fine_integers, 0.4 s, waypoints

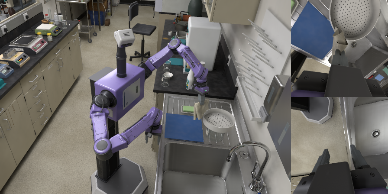R 387 -150 147, 0 0 -100, 91 42 0, 61. L 539 210 284, 21 -6 -98, 81 -54 21, 3. Base. Camera 866 -1101 1233, -41 71 -58, 85 52 4
38699,-14994,14729,-16929,-26442,-55,6098,53938,21040,28449,26158,14141,2350,276,0,0,0

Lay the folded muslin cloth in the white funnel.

38727,-14977,14725,-16928,-26438,-48,6098,67889,26586,26482,21725,17329,3893,0,8,0,-6
